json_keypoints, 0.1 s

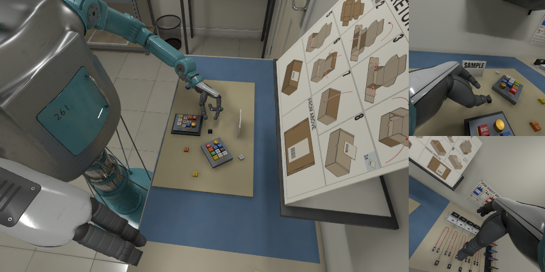R 472 -287 529, 0 0 -100, 100 0 0, 96, tips 15 -12 123, 21 106 124, 4 106 125. L 436 268 63, 21 -74 -63, -96 -28 0, 12, tips 15 -28 125, 15 -66 126, 6 -43 74. Base. Camera 628 -308 818, -20 52 -83, 95 32 -3
{"right": {"points": [472.2, -287.3, 649.2, 414.0, -287.3, 529.3, 530.0, -287.2, 529.2], "thumb": [15.0, -12.0, 123.1], "index": [21.2, 105.6, 124.3], "middle": [4.0, 106.3, 125.3]}, "left": {"points": [410.1, 357.2, 138.6, 420.5, 263.5, 62.7, 451.1, 272.4, 62.6], "thumb": [14.8, -27.7, 124.9], "index": [14.8, -65.8, 125.8], "middle": [6.4, -43.3, 74.4]}, "base": [0.0, 0.0, 0.000]}

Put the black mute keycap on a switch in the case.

{"right": {"points": [472.2, -287.3, 649.2, 414.1, -287.3, 529.2, 530.1, -287.2, 529.1]}, "left": {"points": [414.3, 346.5, 105.9, 425.8, 246.8, 38.2, 456.0, 255.2, 38.2], "thumb": [14.6, -27.7, 124.9], "index": [14.6, -65.8, 125.8], "middle": [6.3, -43.4, 74.6]}}
